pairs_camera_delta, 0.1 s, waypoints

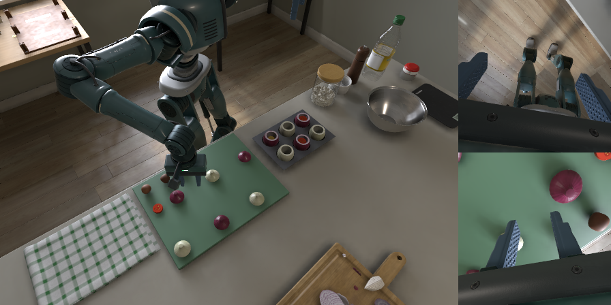R -119 91 867, 1 58 81, -100 1 1, 40. L 253 -532 1034, 0 59 81, -39 74 -54, 110. Base. Camera 1748, 0 -59 -81

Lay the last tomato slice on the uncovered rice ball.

R: position x=-49 y=+24 z=-12 rotation rx=+0.0 ry=-0.9 rz=-1.2 | L: position x=+0 y=+0 z=-1 | base forward=+0 left=+0 turn_left=+0.0
